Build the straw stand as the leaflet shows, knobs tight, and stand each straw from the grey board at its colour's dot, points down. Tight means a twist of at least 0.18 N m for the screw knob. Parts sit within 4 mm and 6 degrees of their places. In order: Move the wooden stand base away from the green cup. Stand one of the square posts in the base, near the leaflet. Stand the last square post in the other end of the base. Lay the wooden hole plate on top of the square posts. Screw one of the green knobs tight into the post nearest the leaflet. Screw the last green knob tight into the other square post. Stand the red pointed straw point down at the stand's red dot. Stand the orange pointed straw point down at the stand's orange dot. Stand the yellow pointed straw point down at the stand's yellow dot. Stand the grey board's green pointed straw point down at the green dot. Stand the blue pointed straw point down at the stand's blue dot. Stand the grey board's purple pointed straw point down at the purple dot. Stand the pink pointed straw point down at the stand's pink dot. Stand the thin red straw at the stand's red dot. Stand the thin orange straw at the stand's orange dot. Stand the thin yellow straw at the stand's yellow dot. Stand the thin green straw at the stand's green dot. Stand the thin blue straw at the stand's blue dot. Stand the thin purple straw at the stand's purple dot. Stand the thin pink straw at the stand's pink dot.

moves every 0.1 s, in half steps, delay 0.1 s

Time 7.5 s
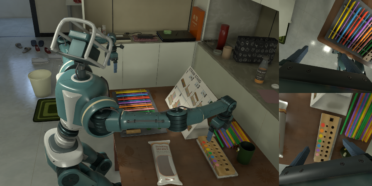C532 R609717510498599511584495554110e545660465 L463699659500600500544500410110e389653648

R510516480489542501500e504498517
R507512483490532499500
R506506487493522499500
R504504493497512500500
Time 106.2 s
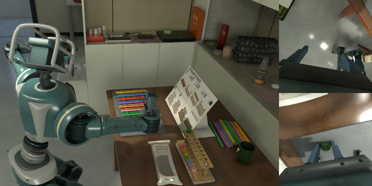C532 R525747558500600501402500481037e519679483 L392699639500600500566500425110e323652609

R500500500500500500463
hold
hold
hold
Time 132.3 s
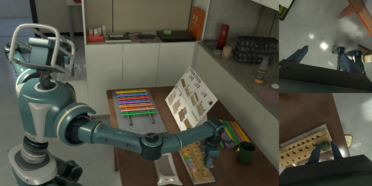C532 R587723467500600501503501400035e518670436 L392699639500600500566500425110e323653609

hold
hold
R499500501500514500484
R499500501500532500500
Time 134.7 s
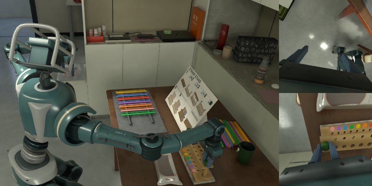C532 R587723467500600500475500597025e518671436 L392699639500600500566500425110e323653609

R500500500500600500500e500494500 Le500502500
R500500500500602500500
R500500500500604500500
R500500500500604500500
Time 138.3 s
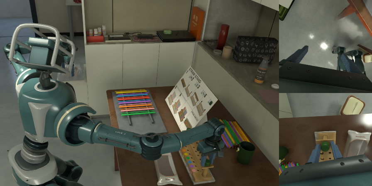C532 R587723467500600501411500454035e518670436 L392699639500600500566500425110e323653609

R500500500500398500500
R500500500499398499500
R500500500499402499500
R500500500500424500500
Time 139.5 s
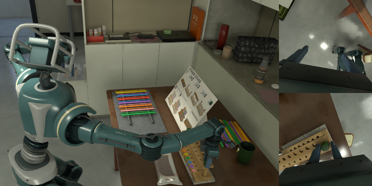C532 R587723467500600501492501400028e518671436 L392699639500600500566500425110e323653609

R500500500500588500500
R500500500500602500500e500494503 Le500500500
R500500500501604501500
R500500500501604501500
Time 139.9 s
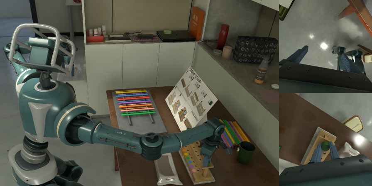C532 R587723467500600501426501433025e518670436 L392699639500600500566500425110e323653609

R500500500500604500500
R500500500500602500500
R500500500501600501500
R500500500501576501500
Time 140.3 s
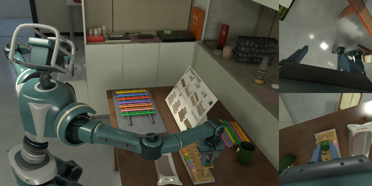C532 R587723467500600501400500495025e518670436 L392699639500600500566500425110e323653609

R499500501500548500500
R499500501500536500500
R500500500500534500500
R500500500501534501500
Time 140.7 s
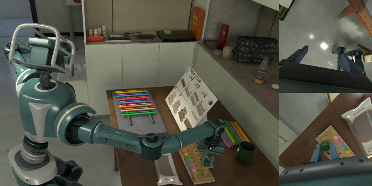C532 R587723467501600500406500533025e518670436 L392699639500600500566500425110e323653609

R500500500501538501500
R499500501500562500500
R499500501500584500500
R499500501501572501500
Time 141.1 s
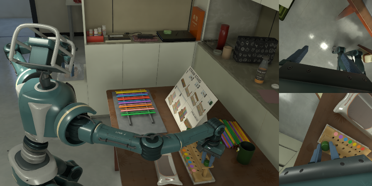C532 R587723467501600500426500567025e518671436 L392699639500600500566500425110e323653609

R500500500501548501500
R499500501501536501500
R499500501501536501500e500492500 Le500500500
R499500501501534501500
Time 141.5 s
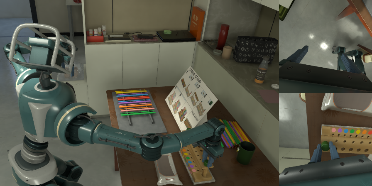C532 R587723467500600500456500590025e518671436 L392699639500600500566500425110e323653609

R499500501501538501500
R499500501501564501500
R499500501501584501500
R499500501501570501500
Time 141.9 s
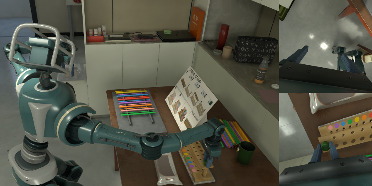C532 R587723467500600500504500600025e518670436 L392699639500600500566500425110e323653609

R499500501500548500500
R499500501500538500500
R500500500501534501500
R500500500501534501500
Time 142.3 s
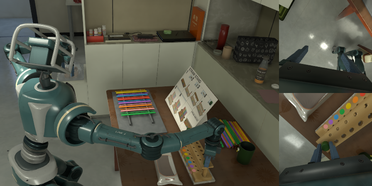C532 R587723467500600500533500594025e518670436 L392699639500600500566500425110e323653609

R500500500500540500500
R499500501500562500500
R500500500501584501500
R500500500501572501500
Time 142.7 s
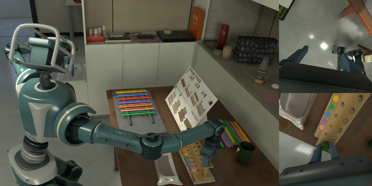C532 R587723467500600500567500574025e518670436 L392699639500600500566500425110e323653609

R500500500500548500500
R499500501500536500500
R499500501500534500500
R500500500500534500500
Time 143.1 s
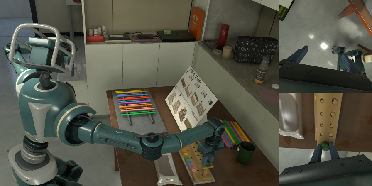C532 R587723467500600500591500541025e518671436 L392699639500600500566500425110e323653609

R500500500500538500500
R500502500500564500500
R500502500500586500500
R500500500501574501500
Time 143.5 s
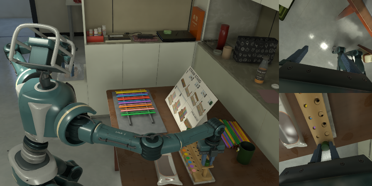C532 R587723467500600500600500496025e518671436 L392699639500600500566500425110e323653609

R500500500501550501500
R500500500500524500500
hold
hold
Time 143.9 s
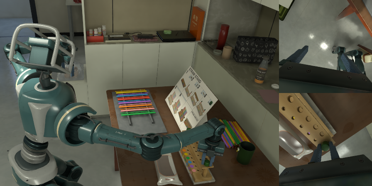C532 R587723467500600500596500473025e518671436 L392699639500600500566500425110e323653609

R500500500500488500514e500494497
R500500500500468500510
R500500500500438500500
R500502500500410500500
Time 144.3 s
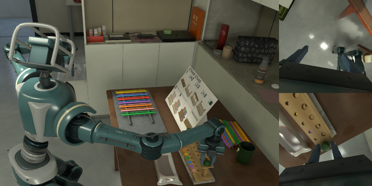C532 R587723467500600500599500490035e518670436 L392699639500600500566500425110e323653609

R500500500500396500500
R500500500500396500500
R500500500500394500500
R500500500500394500500
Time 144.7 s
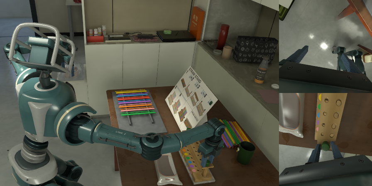C532 R587723467500600501578500562035e518670436 L392699639500600500566500425110e323653609

R500500500500394500500
R500500500500394500500
R500500500500396500500
R500500500501394499500
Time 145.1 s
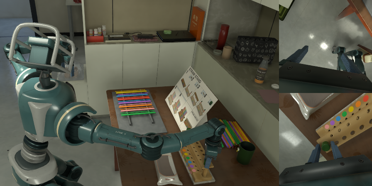C532 R587723467499600501509500600035e518671436 L392699639500600500566500425110e323653609

R500500500501394499500
R500500500499396499500e499492499 Le501500499
R500500500499396499500
R500498500500394500500
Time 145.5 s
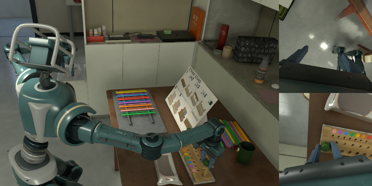C532 R587723467500600500435500576035e518670436 L392699639500600500566500425110e323653609

R500500500500394500500
R500502500500394500500
R500500500500394500500
R500500500500396500500
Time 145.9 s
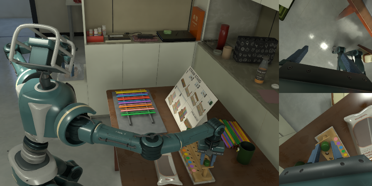C532 R587723467500600500400500496035e518670436 L392699639500600500566500425110e323653609

R500500500500394500500
R500500500500398500500
R500500500500424500500
R500500500500450500500
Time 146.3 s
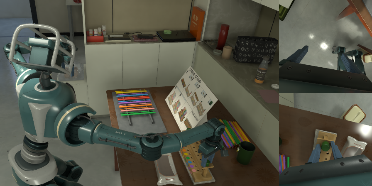C532 R587723467500600501424501436035e518671436 L392699639500600500566500425110e323653609

R500500500500476500500
R500500500500492500500
hold
hold
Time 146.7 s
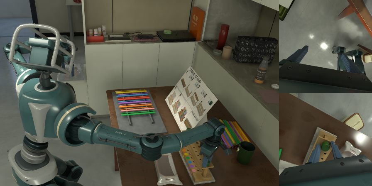C532 R587723467500600501435501424035e518671436 L392699639500600500566500425110e323653609

R500500500500514500484
R500500500500534500500
R500500500500564500500
R499500499500590500500
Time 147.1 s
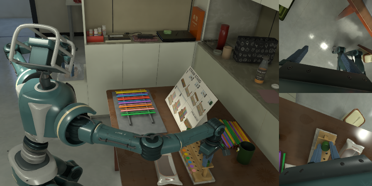C532 R587723467500600501422501437025e518671436 L392699639500600500566500425110e323653609

R499500499500602500500e499496501
R500500500500606503493
R500500500500608503504
R497500500500606500500
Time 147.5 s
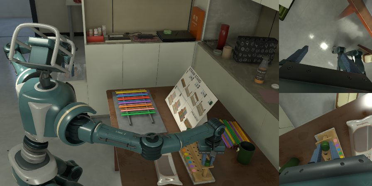C532 R587723467500600501400500509025e518670436 L392699639500600500566500425110e323652609

R497500500500606500500
R499500499501600501500
R500500500500576503500
R499500501500550503500
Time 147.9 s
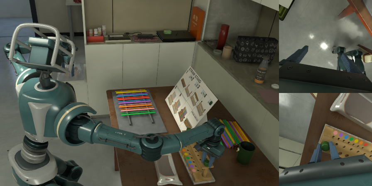C532 R587723467501600501434500575025e518671435 L392699639500600500566500425110e323653609

R499500501501538501500
R499500501501534501500
R499500501501534501500e500492500 Le500502500
R499500501500540500500
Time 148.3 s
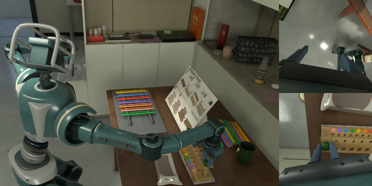C532 R587723467500600500459500591025e518671436 L392699639500600500566500425110e323653609

R499500501501564501500
R500500500501586501500
R500500500500574500500
R500500500500466500500
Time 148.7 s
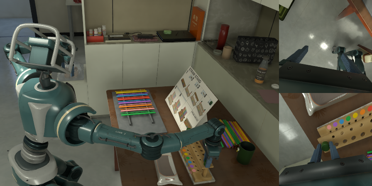C532 R587723467500600500512500599025e518670436 L392699639500600500566500425110e323653609

R500500500500438500500
hold
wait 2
R500500500500502500490
R500500500500504500500
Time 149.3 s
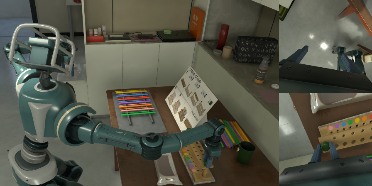C532 R587723467500600500485500599025e518670436 L392699639500600500566500425110e323653609

R500500500500512500500
R500500500500518500500
R500500500500518500500
R500500500500518500500
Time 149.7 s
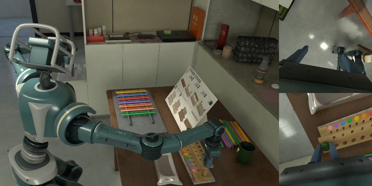C532 R587723467500600500494500600025e518670436 L392699639500600500566500425110e323653609

R500500500500518500500
R500500500500514500500
R500500500500508500500
hold
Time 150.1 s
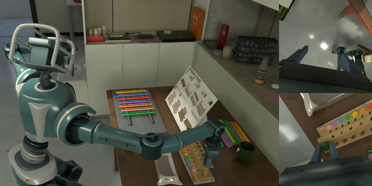C532 R587723467500600500505500600025e518670436 L392699639500600500566500425110e323653609

hold
R500500500500510500500
R500500500500520500500
R500500500500524500500
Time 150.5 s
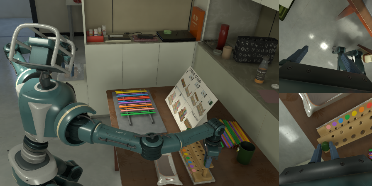C532 R587723467500600500510500600025e518670436 L392699639500600500566500425110e323653609

R500500500500522500500
R500500500500514500500
hold
hold
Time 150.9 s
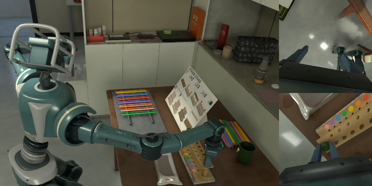C532 R587723467500600500521500598025e518670436 L392699639500600500566500425110e323653609

R500500500500502500514
R500500500500502500511
hold
hold
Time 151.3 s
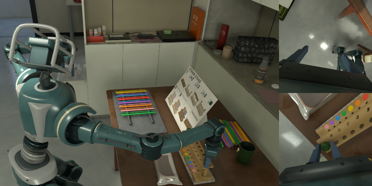C532 R587723467500600500522500597036e518670436 L392699639500600500566500425110e323653609

hold
hold
R500482500
R500464500
R501462501
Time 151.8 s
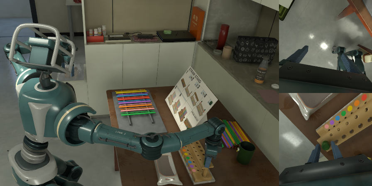C532 R587720467500600500523500597036e518670436 L392699639500600500566500425110e323653609

R499470501
R500484500
R500494500
hold
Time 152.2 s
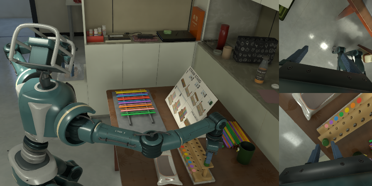C532 R587715467500600500523500597036e518668437 L392699639500600500566500425110e323653609

hold
R500500500
R500492500e499488499 L500492500e500492500
R500480500e499476499 L500478500e500480500
R500466500e500464500 L500466500e500466500
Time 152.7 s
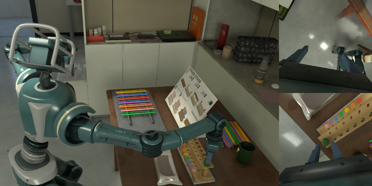C532 R587714467500600500522500597036e518667437 L392698639500600500566500425110e323652609

R500454500e500458500 L500456500e500456500
R500444500e500452500 L500446500e501448499
R500452500e500454500 L500450500e501452499
R500460500e500460500 L500460500e500460500
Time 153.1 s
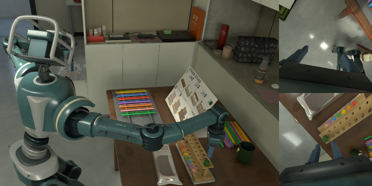C532 R587704467500600500523500597036e518658437 L392689639500600500566500425110e324643609

R500460500e500460500 L500460500e500460500
R500460500e500460500 L500458500e500458500
R500460500e500460500 L500458500e500460500
R500460500e500460500 L500462500e500460500
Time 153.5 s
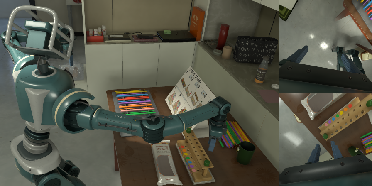C532 R587694467500600500523500597036e518646437 L392678639500600500566500425110e324631609

R500462500e500460500 L500462500e500460500
R500462500e500460500 L500462500e500462500
R500468500e499464499 L500468500e499466501
R500482500e500474497 L500482500e499478501
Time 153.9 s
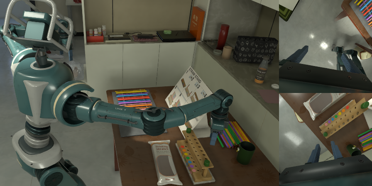C532 R587686467500600500523500597036e518640437 L392670639500600500566500425110e324625609

hold
hold
hold
hold
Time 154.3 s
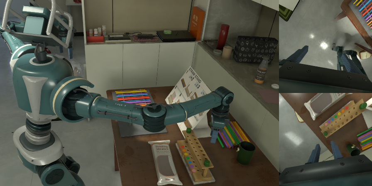C532 R587685467500600500523500597036e518637436 L392669639500600500566500425110e323622609

R500498500
B500501500
B502504500
B504508500
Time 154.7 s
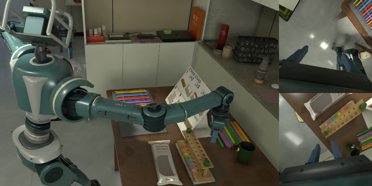C532 R587684467500600500523500597036e518637437 L392668639500600500566500425110e323622609

B506513500
B508517499
B510521499
B511525500
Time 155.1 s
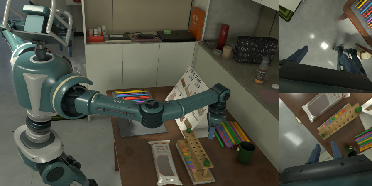C532 R585684473500600500523500597036e516637442 L390668646500600501566500425110e322622615

B513528500
B514531499
B515533499
B516535499
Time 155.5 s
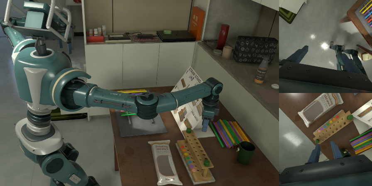C532 R580684489500600500523500597036e511637458 L386668662500600500566500425110e317622631

B517536499
B517537499
B517537499
B516536500
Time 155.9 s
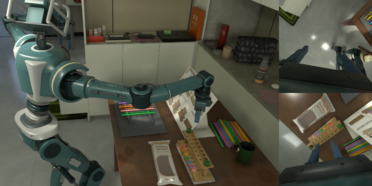C532 R576684503500600500523500597036e507637471 L382668677500600500566500425110e314622645

B516535500
B515534499
B514532499
B513529499
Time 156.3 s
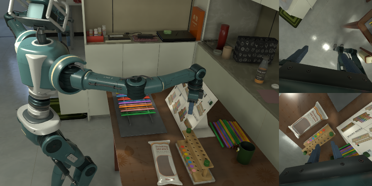C532 R571684519500600500523500597036e502637487 L377668693500600500566500425110e309622661

B512526499
B511522500
B509518500
B506514500
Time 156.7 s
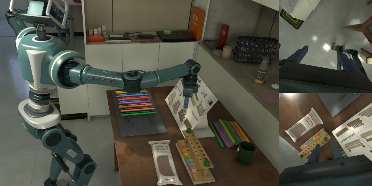C532 R567684532500600500523500597036e498637502 L374668706500600500566500425110e305622676

B504510500
B502505500
hold
hold
